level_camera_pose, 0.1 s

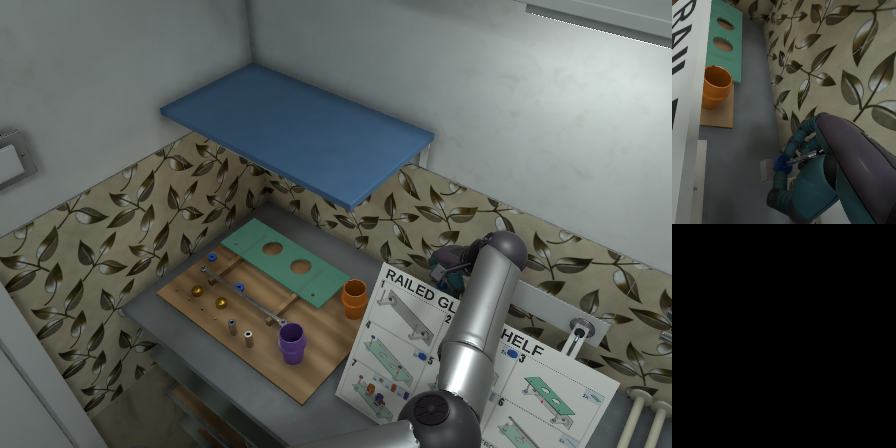R 223 826 701, 0 100 0, -35 0 94, 9, tips 19 30 106, 18 63 107, 6 45 63, -10 43 56, -22 42 51. Base. Camera 1834, 0 68 74, 100 0 0
R556707425500600500465500594009t500500500i500500500m500500500r500500500l500500500 B500500500

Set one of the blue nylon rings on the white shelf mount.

R556709425500600500465500594000t500502499i501495498
